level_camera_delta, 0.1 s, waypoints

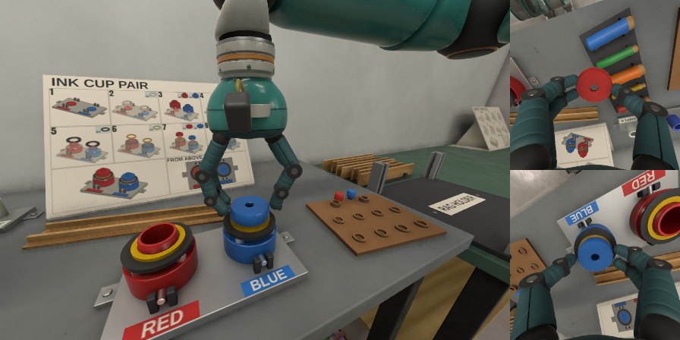R -7 118 206, 1 100 1, -100 1 -1, 55, tips 0 -36 145, 12 35 147, -12 36 147. L -336 88 75, 0 100 0, -100 0 -8, 45, tips 0 31 145, 12 -31 146, -12 -31 146. Base. Head -23 20. Camera 208, 0 34 94, 100 0 0

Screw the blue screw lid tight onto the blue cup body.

R500501500500500500490t500504500i500496500m500495500 L500500500500501500486t500468489i500528490m500527491 B500500500 E501500
